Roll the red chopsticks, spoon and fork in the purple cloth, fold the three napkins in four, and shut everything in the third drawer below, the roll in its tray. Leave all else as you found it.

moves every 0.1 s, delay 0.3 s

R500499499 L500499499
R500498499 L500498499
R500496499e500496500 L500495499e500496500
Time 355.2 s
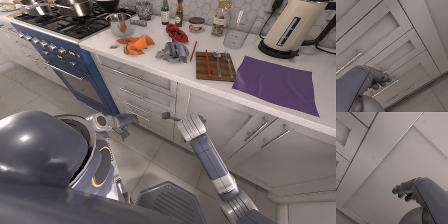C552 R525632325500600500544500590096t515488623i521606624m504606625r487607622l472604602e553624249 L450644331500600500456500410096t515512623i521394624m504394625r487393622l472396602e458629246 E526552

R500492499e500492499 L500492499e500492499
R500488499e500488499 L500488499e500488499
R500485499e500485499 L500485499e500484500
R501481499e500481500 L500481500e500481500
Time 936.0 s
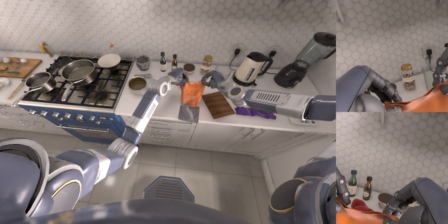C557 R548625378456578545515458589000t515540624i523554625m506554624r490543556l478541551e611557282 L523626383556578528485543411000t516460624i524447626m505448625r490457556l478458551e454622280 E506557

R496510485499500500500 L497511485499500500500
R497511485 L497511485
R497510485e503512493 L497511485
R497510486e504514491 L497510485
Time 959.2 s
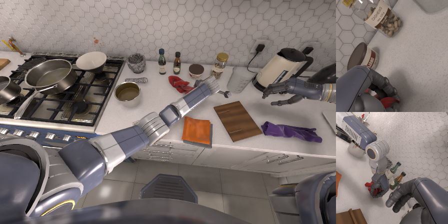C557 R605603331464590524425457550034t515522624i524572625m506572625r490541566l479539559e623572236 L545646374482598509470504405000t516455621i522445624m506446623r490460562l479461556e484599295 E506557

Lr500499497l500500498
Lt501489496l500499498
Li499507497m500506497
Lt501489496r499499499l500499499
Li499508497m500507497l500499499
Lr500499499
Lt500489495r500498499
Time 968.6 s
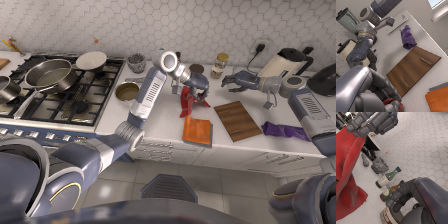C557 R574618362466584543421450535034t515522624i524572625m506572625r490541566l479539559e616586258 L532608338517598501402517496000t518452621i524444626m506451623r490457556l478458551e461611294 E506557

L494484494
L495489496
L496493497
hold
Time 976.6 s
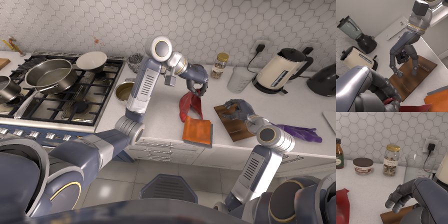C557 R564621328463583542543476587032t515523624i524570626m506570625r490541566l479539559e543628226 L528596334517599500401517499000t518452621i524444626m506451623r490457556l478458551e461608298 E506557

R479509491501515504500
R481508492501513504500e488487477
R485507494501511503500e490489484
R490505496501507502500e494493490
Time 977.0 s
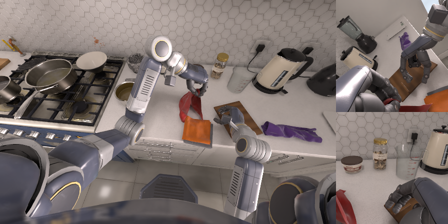C557 R556625324467580551564480574032t515523624i524570626m506570625r490541566l479539559e536623210 L528596334517599500401517499000t518452621i524444626m506451623r490457556l478458551e461608298 E506557

R495502497500504501500e498497495
R498501498e500500499
Re500501500
R500500499
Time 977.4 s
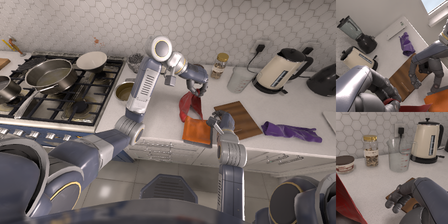C557 R550628322472577557576482563032t515523624i524570626m506570625r490541566l479539559e531618202 L528597334517599500402517499000t518452621i524444626m506451623r490457556l478458551e462608299 E506557

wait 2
R499501499
R499504500t500501500
R498507501
R498509502t500502500i500498500m500499500
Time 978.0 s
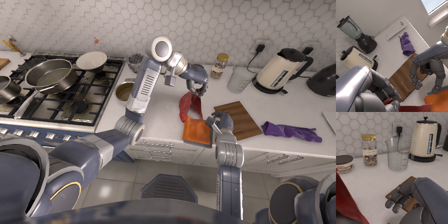C557 R549628322472578557577482562032t515523624i524570626m506570625r490541566l479539559e531617202 L528597334517599500401517499000t518452621i524444626m506451623r490457556l478458551e461608298 E506557

R497510502t500501500i500499500
R497510502t500501500i500498500
R497510503i500499500m500499500
R497509504t500501500i500498500
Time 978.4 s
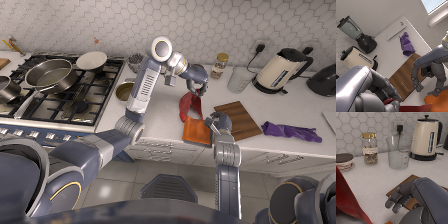C557 R548631323472578557577482562031t515524624i524570626m506570625r490541566l479539559e531617202 L528597334517599500401517499000t518452621i524444626m506451623r490457556l478458551e461608298 E506557

R497508506t500506499i499496499m500497499r500500499l500500499
R497507507t500501500i500498500m501500500r500499500l501500500
R497507508t500507499i500496499m500497499r500500499l500500499
R497507508500501500500t500499500i500501500m500501500r500500501l500500501
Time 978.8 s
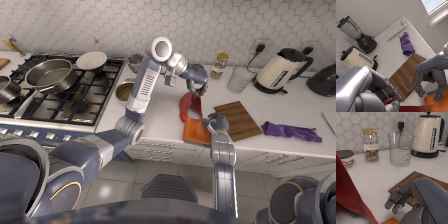C557 R547635324473578557577482562029t515525624i524568626m506569625r490541566l479539559e530617202 L528597334517599500401517499000t518452621i524444626m506451623r490457556l478458551e461608299 E506557

R497506508t500504500i500498500m500498500r499500500l500499500
R498505507t500497501i500502501m500500501r500500501l500500501
R498503505m500499501
R499502502i500502500
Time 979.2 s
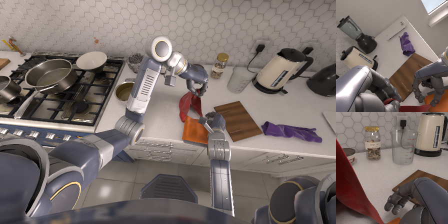C557 R546639329473578557577482561022t515529624i524565625m506567624r490540565l479539559e531620206 L528597334517599500401517499000t518452621i524444626m506451623r490457556l478458551e461608298 E506557

R499501500
hold
hold
hold
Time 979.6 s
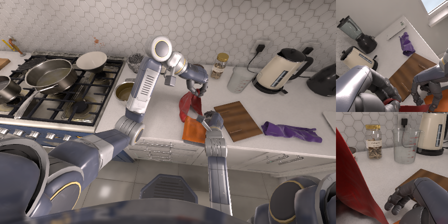C557 R545641331473578557577482561024t515528624i524566626m506566625r490540566l478539560e532621208 L528597334517599500401517499000t518452621i524444626m506451623r490457556l478458551e461608298 E506557

hold
hold
R500500499
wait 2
Rt500502500i500498500m500498500
Rt500505499m500498499
Rt500502500m500498500
Rt500503499i500499499
R500499499500500501500t501508498i499496499m500496499r500500498l501500498
Rt500501500i500498500m500499500r500499500l501500500
Rt500503499i500498500m500498499r500500499l500500499
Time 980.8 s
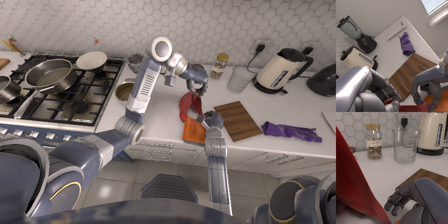C557 R545641331473578557577482561019t515530624i524565625m506564625r490540566l478539560e532621208 L528597334517599500401517499000t518452621i524444626m506451623r490457556l478458551e461608298 E506557

Rt499496502i501501501m500500501r500500501l500500501
Rt499501501i500497500m500496500
Ri500496500
Rt500505500i500495500m500495500
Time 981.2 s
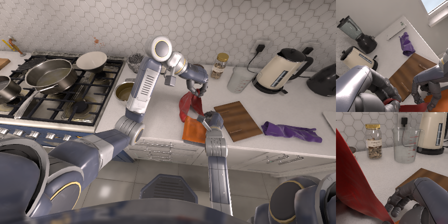C557 R545641331472577557577483561013t516534623i523562625m506562625r490540565l479539559e532621208 L528597334517599500402517499000t518452621i524444626m506451623r490457556l478458551e461608298 E506557

Rt500503499i500499500m500499500
Rt501509498i499497499m500497499r500500499l500500499
Rt500501500i500499500m500499500r499500500l500499500
Rt501507498i499496499m500496499r500500499l500500499
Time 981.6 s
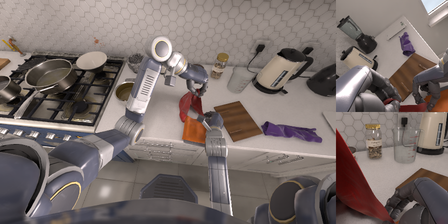C557 R545641331472577557577483561006t515536624i524558625m506557625r490540566l479539560e532621208 L528597334517599500402517499000t518452621i524444626m506451623r490457556l478458551e461608298 E506557

Rt501511496i499494498m499494498r500500497l501500497
Rt500498500i500501500m500501500r500500501l501500500
Rt500503499i500498499m500499499r500500501
Rt501511496i499494498m500495498r500501498l500501499
